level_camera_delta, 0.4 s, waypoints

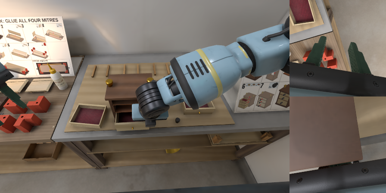R 14 454 267, -2 95 31, 100 0 6, 3. L -317 259 171, 0 100 0, -45 0 -89, 44. Base. Head -3 50. Camera 518, 0 77 64, 100 0 0

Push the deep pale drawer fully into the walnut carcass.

R500500500500500500511 L500500500500500500500 E500500
